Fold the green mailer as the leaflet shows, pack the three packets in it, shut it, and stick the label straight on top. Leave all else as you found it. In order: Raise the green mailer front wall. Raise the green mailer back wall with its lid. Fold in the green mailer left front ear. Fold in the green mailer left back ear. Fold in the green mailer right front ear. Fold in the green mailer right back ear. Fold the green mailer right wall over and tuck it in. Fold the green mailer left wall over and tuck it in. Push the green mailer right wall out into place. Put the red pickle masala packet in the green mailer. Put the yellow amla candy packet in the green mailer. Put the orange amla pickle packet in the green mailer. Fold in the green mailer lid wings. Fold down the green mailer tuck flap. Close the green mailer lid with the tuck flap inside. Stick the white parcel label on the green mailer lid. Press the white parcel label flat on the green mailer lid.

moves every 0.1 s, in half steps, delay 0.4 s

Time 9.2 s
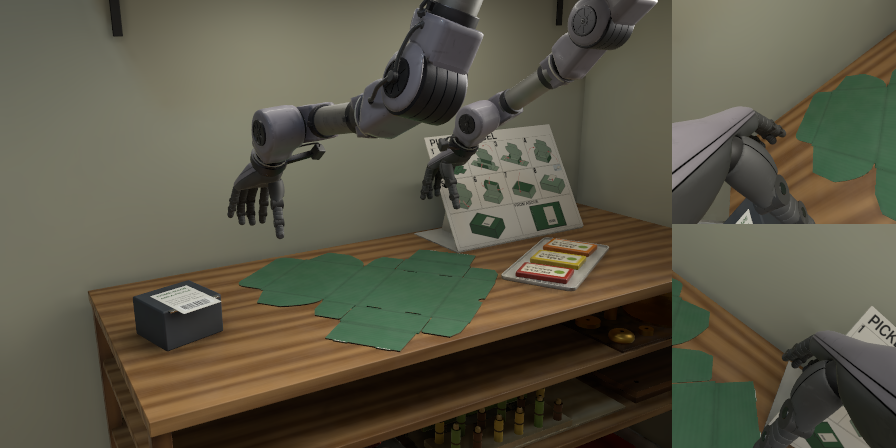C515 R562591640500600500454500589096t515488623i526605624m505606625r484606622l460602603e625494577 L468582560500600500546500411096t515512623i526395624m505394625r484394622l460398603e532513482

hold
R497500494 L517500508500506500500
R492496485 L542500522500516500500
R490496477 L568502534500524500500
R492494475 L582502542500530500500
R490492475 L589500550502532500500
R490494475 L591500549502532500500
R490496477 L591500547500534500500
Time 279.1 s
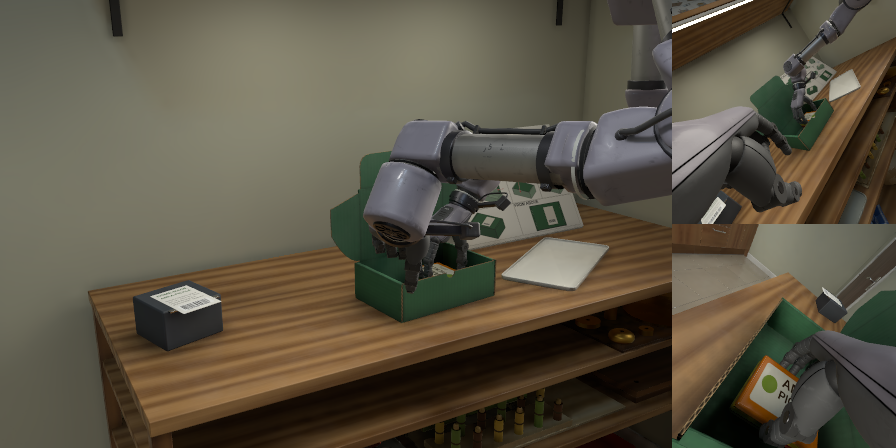C515 R555615579499600500413499451071t515504624i524589625m505590625r485589621l464584610e639544552 L527577477503593537492537408021t515479624i523428625m505456574r489460566l473462559e584518392

Rt500499500i500501500m500501500r500501500l500501500
Ri500501500
Rt501500500i500502500m500502500r500502500l500502500
Rt500499500m500502500r500502500
Rt500496500i500505500m500505500r500505500l500502500
Rr500505500l499505499
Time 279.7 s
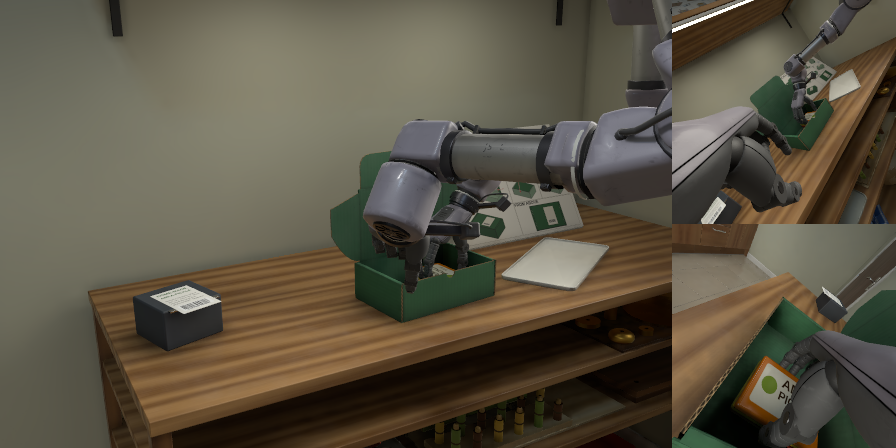C515 R555615579499600500413499451074t514501624i524590625m505590625r485590621l464585610e639544552 L527577477503593537492537408021t515479624i523428625m505456574r489460566l473462559e584518392

Rl499507498
Rl499506498
hold
hold
R500484500500500498500 L496500502
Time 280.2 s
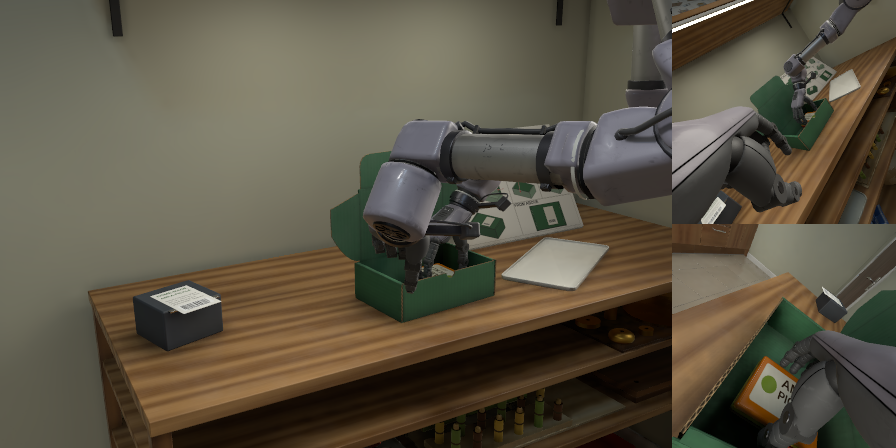C515 R555615579499600500413499451083t514498624i525595625m505595625r485595621l463589609e639544552 L527577477503593537492537408021t515479624i523428625m505456574r489460566l473462559e584518392

R502454498l500501500 L488500505
R506428495 L483500508
R511414493498498502500 L483500508
R522418498495492507500 L483500510
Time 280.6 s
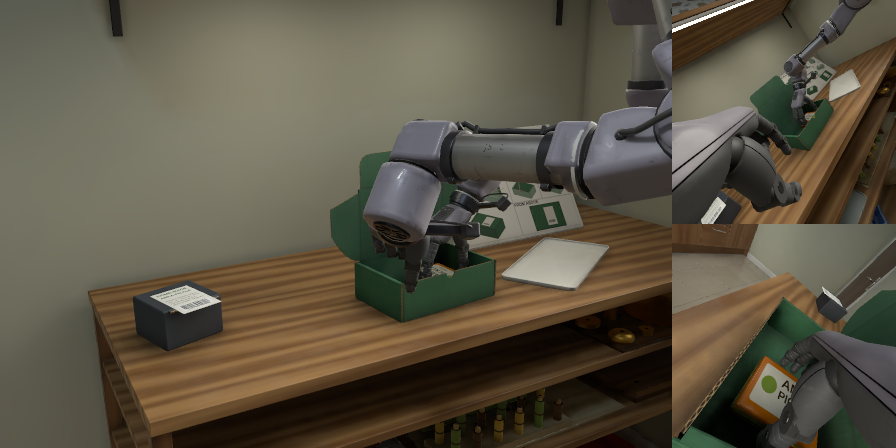C515 R555615579500600500413500451083t514497624i525595625m505596625r485596621l462594607e639544552 L527577477503593537492537408021t515479624i523428625m505456574r489460566l473462559e584518392

R533430507487486515500 L483500510
R542442516484480522500 L483500510
R544446520482478524500 L487500507
R544448518480478522500 L487500507
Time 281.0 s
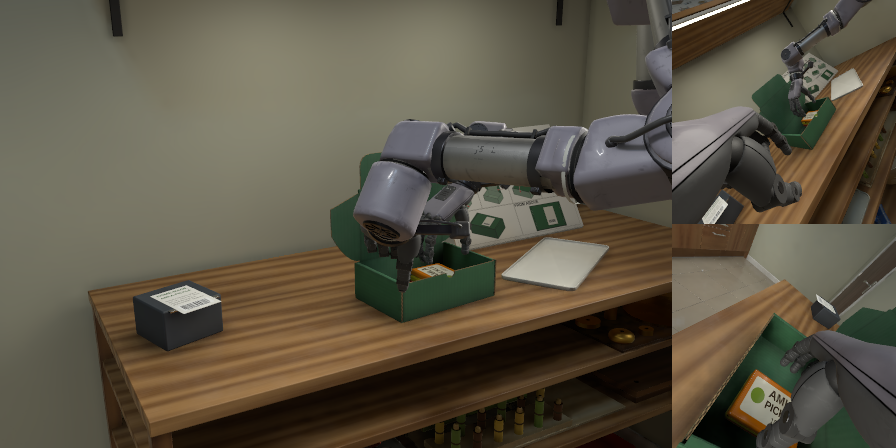C515 R556599578498600499413498450083t514497624i525595625m505596625r485596621l462593607e645544551 L524577478503593537492537408021t515479624i523428625m505456574r489460566l473462559e583521395

R542450516480480522500 L486500505
R536454515484482520500 L484500506
R527466511487486515500 L487500507
R517478508491492509500 L488500505
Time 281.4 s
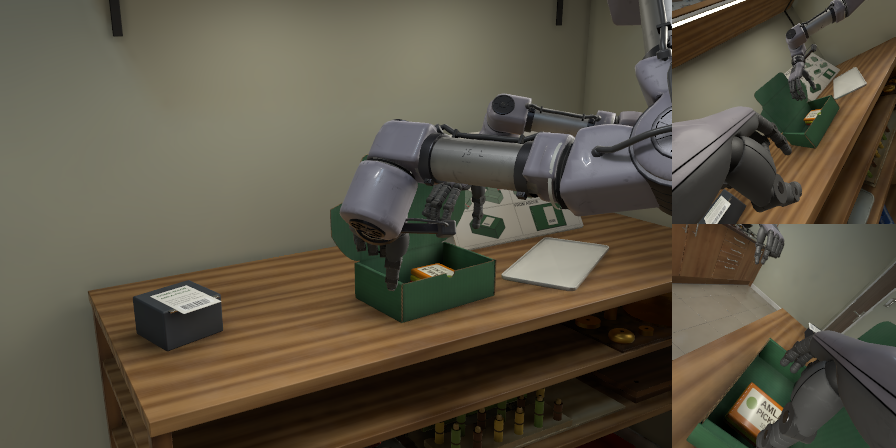C515 R564586581484598487423480439083t514497624i525595625m505596625r485596621l462593607e664537573 L520577480503593537492538408021t515479624i523428625m505456574r489460566l473462559e581524399

hold
hold
hold
hold
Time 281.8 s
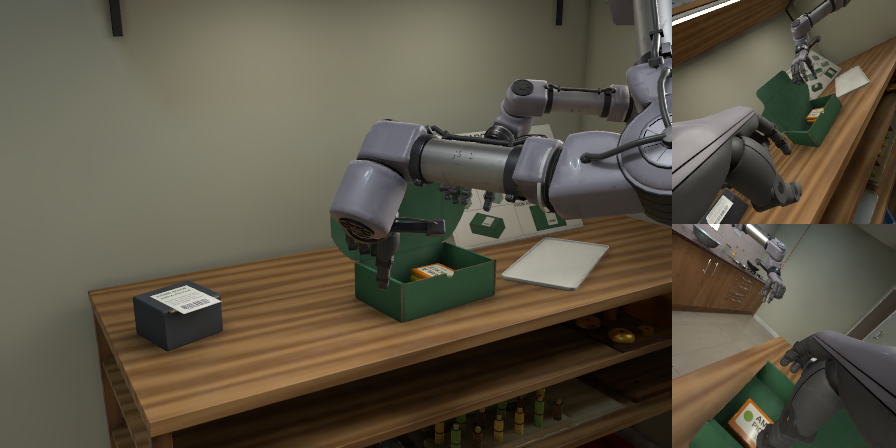C515 R571577583475593475434464434083t514497624i525595625m505596625r485596621l462593607e674526592 L517577481503593537492538408021t515479624i523428625m505456574r489460566l473462559e579526401

hold
hold
L498500500
hold
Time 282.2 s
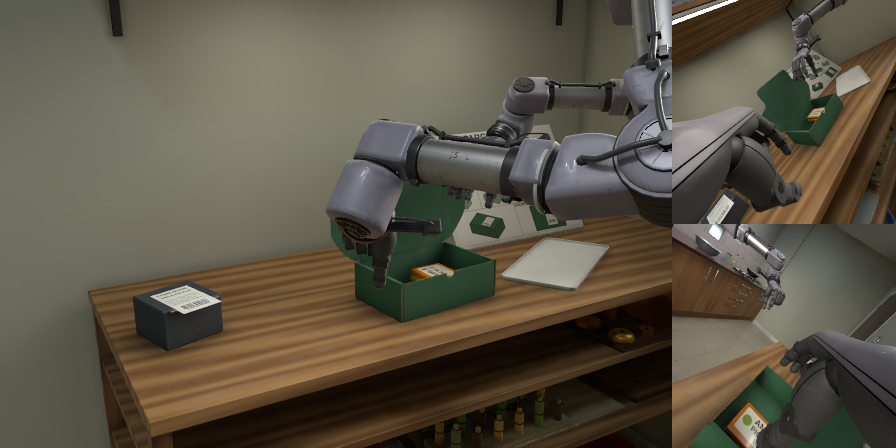C515 R571577583474593474435463434083t514497624i525595625m505596625r485596621l462593607e674525593 L517577481503593537492537408021t515479624i523428625m505456574r489460566l473462559e579526401

L500500502
hold
B501500499
B502502493
B503505481
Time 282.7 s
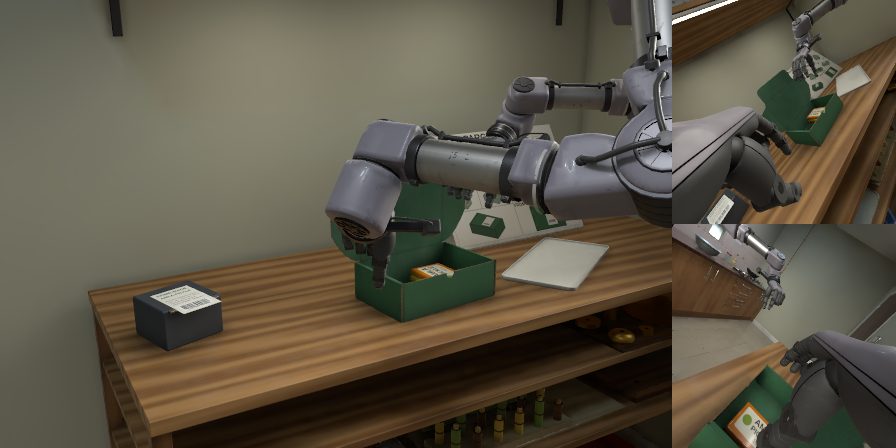C515 R571577583474593473435463434083t514497624i525595625m505596625r485596621l462593607e674525593 L517577481503593537492537408021t515479624i523428625m505456574r489460566l473462559e579526402

B505508467
B508511455
B510513445
B512515436
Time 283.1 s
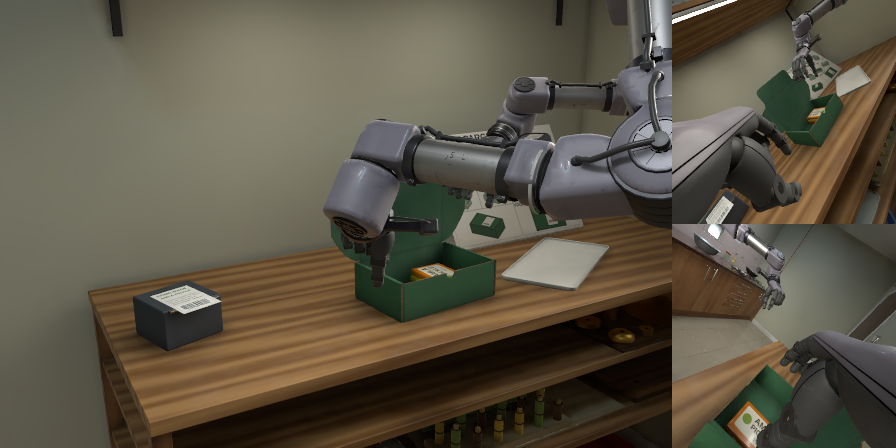C515 R572577584474593474433463435083t514497624i525595625m505596625r485596621l462593607e675525591 L515577484504593537490537408021t515479624i523428625m505456574r489460566l473462559e576526402

B513516428
B514517426
B514517425
B514517427
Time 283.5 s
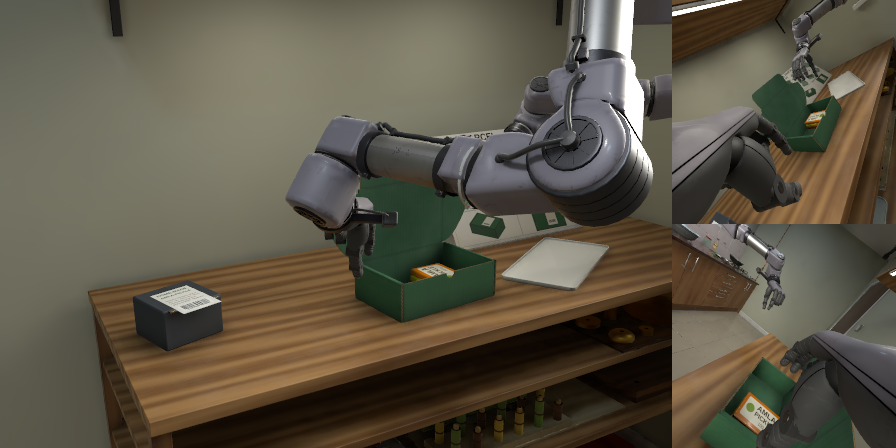C515 R580577587470593479423463447083t514497624i525595625m505596625r485596621l462593607e683525578 L508577498510593536475537411021t515479624i523428625m505456574r489460566l473462559e554526408

B513516431
B511514438
B510512446
B508510458
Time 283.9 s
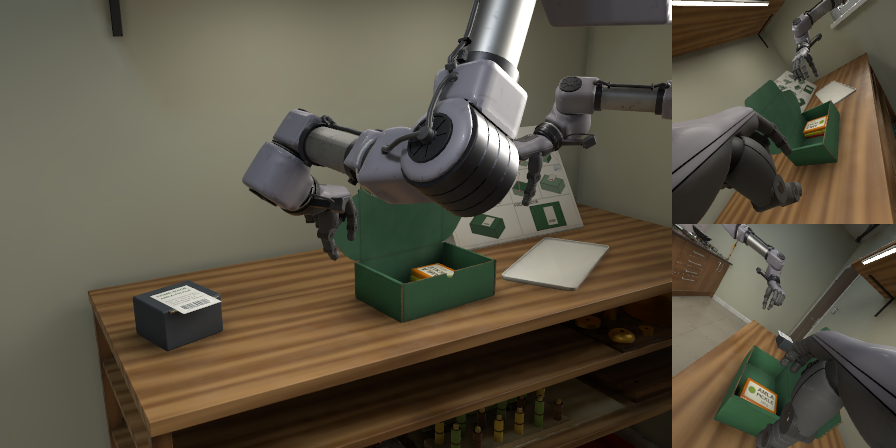C515 R592577590466593486414463466083t514497624i525595625m505596625r485596621l462593607e690525558 L501577519517593533456537418021t515479624i523428625m505456574r489460566l473462559e527526421

B505507470
B503504483
hold
hold
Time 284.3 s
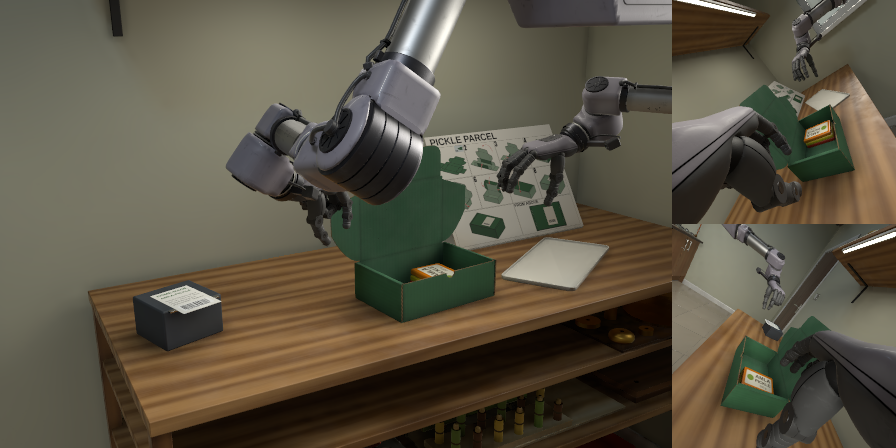C515 R601577591464593492409463480083t514497624i525595625m505596625r485596621l462593607e692525543 L499577536523593530443537427021t515479624i523428625m505456574r489460566l473462559e508526434

hold
hold
hold
hold
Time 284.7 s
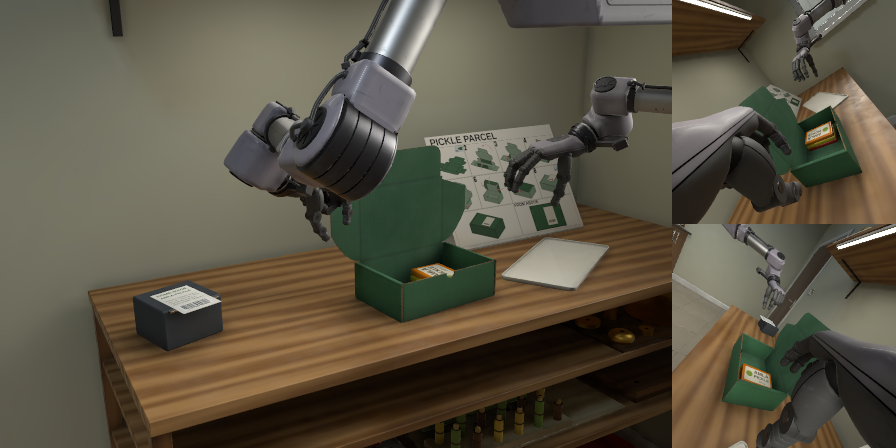C515 R602577591464593493409463483083t514497624i525595625m505596625r485596621l462593607e692525540 L499577539523593529441537429021t515479624i523428625m505456574r489460566l473462559e505526437

Ri500502500m500496500r500499500
Rt500497500i500505500m500478493r501485499l501495502
Rt501493500i501507500m500455474r504456484l506471501
Rt501492499i501507500m500456457r504448459l511447482
Rt500494499m500473459r502465452l509453457
Rt500497499r500487467l504477453
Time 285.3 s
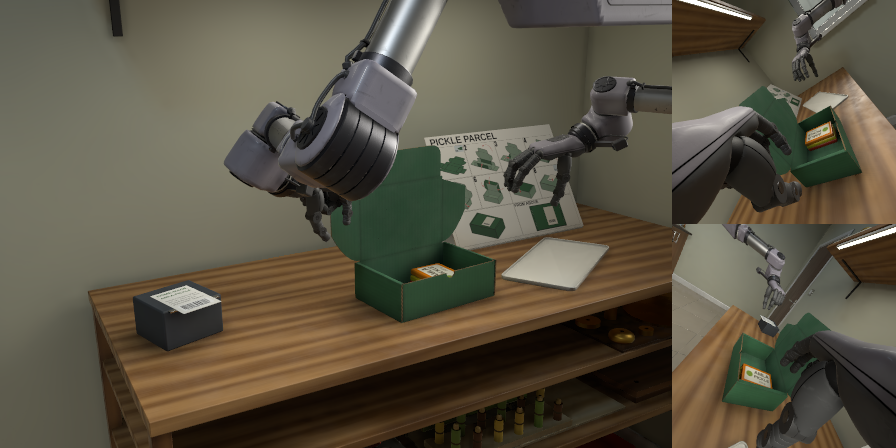C515 R602577591464593493409463483083t514497624i525597625m505593625r485595621l462593608e692525540 L500577538523593529441537428021t515479624i523428625m505456574r489460566l473462559e505526437

Rm500499491
Rm500500497r500499493
Rr500500495l500500497
Rl500500499
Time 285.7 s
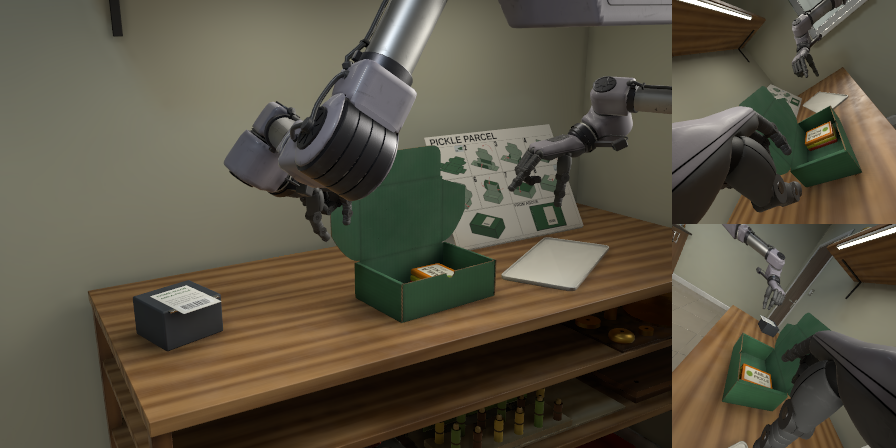C515 R602577591464593493409463483071t515488623i526604625m505544580r489541577l474536578e692525540 L500577538523593529441537428021t515479624i523428625m505456574r489460566l473462559e505526437

hold
hold
hold
hold
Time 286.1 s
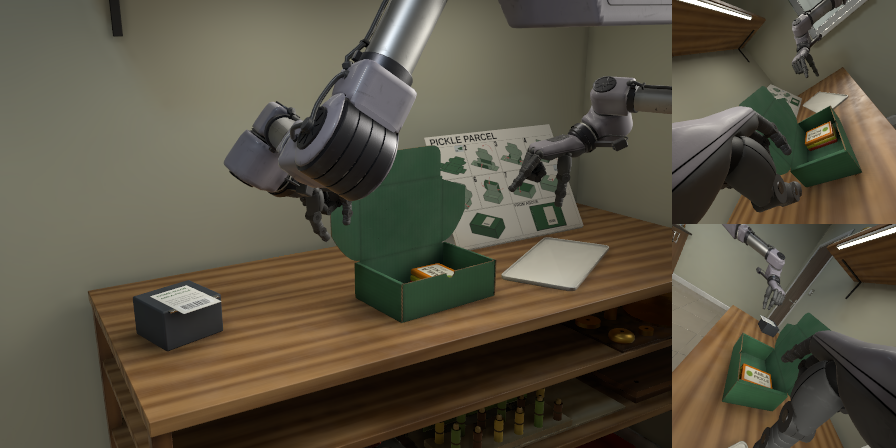C515 R602577591464593493409463483071t515488623i526603625m505544575r489540567l473537560e692525540 L499577538523593529441537428021t515479624i523428625m505456574r489460566l473462559e505526437

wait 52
R485494509504492502500t500507502i500498501 L501494512502508502500t500503500i500498500
R471486517506482503500t500511502i499494501 L504486526507516505500t500506500i500495500
R460482526509478505500t500513501i499491500 L503480536509520507500t500505500
R462482526510476503500t500512500i499491500 L503480536509522507500
R462482524510476503500t500510499i499491499 L505480536509524507500
R460482524511476505500t500509500i499490500 L506480538509524507500
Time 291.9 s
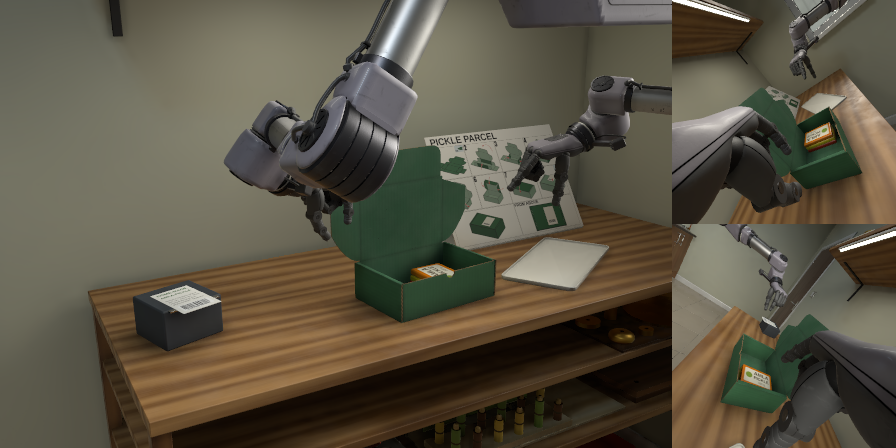C515 R599575592463593493410462476064t515493624i525600626m505544574r489540566l473537560e688528542 L500576541523593530436538433025t515481624i523426626m505456574r489460566l473462559e506528441

R460482524509476505500t500507500i499489500 L506480538509524507500
R460482524508476503500t500506500i499489500 L504480538509524507500
R460482526510476503500i500495500 L504480538509522507500
R460482524510476503500t500503500i500497500 L506480538509522507500
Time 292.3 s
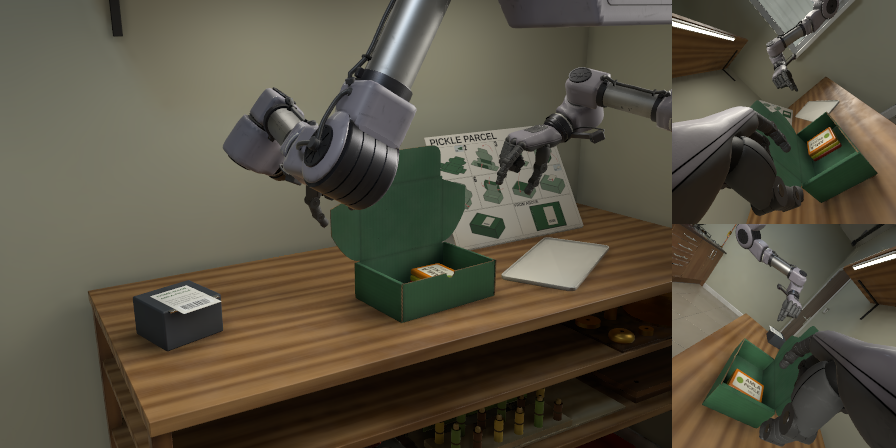C515 R591572598461592493417462458043t515508624i524587626m505544574r489540566l473537560e674535548 L501571549524592532424538447029t515484624i523423626m505456574r489460566l473462559e507533452

R462482524510476503500 L507482535507524507500
R460482524511476505500t500498500 L505482536507522507500
R458484524511476505500t500505500i499493499m500500499r500501499l500500499 L505486536507520505500
R460486520508478503500t500501500i500499500m500500499r500501500 L507490531506516503500
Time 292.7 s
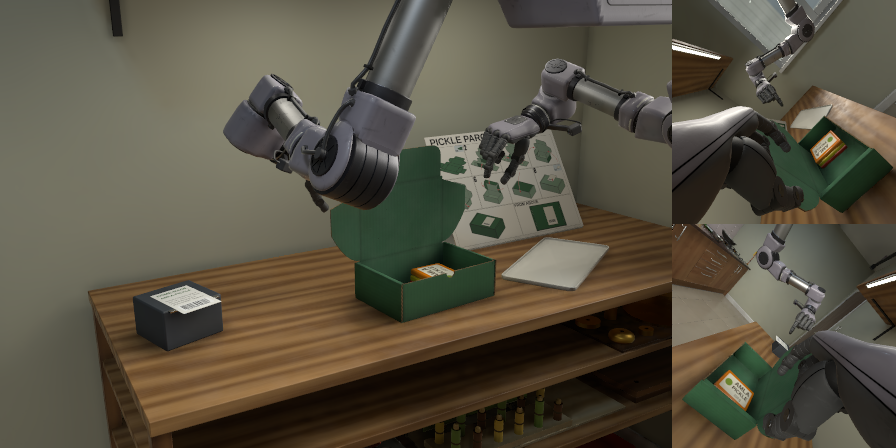C515 R582568603460591493428464441033t515513624i523578626m505544574r489540566l473537560e658539555 L502567557524591534414536464029t515484624i523423626m505456574r489460566l473462559e508537466

R463490514506482501500t500502500i500499500 L509492529504510504500
R465494511504490502500i500503500m500500501 L509494529
R465496507i500502500l500500501 L511498529
R464498505 L511498529
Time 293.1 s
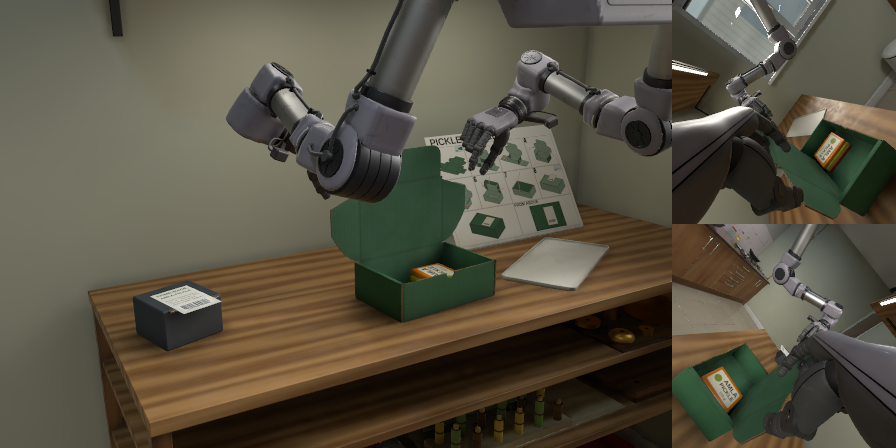C515 R573564607458590492441466427028t515516624i523574625m505544574r489540566l473537559e643539562 L503564565525590535408534479029t515484624i523423626m505456574r489460566l473462559e510538479

R464500503 L511500527
R468502503 L510502525
R480500502 L508500517
R494500501
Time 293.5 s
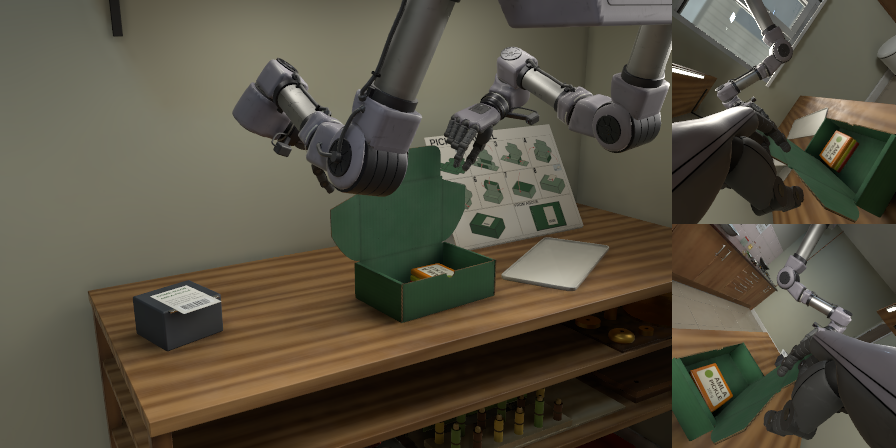C515 R565563609458590492445467424029t515516624i523577626m505544575r489541566l473537560e633538564 L505563571525590535408533481029t515484624i523423626m505456574r489460566l473462559e513539487

hold
hold
hold
hold
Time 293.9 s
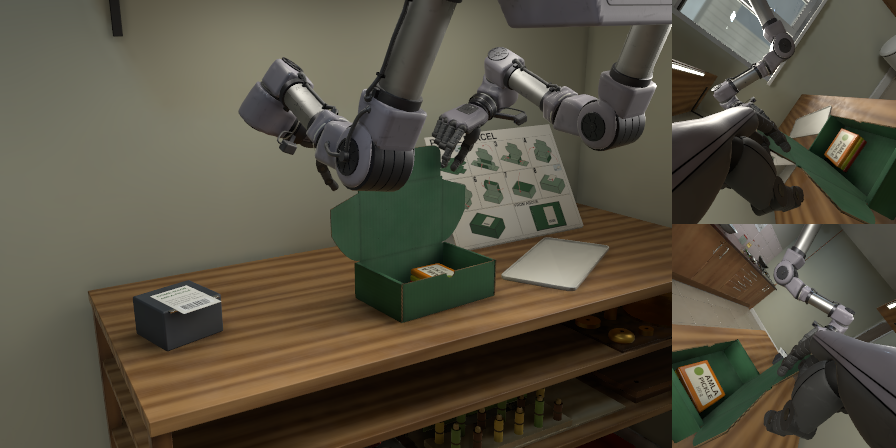C515 R561563610458590492445467424029t515516624i523577626m505544575r489541566l473537560e628538564 L507563575525590535408533481029t515484624i523423626m505456574r489460566l473462559e516539491

R500522500 L500524500500502500500
R502544500 L500546500
R502554498500500498500 L500552500
R502550498500502498500 L500548500
R502530500494512503500 L500532500499490494500
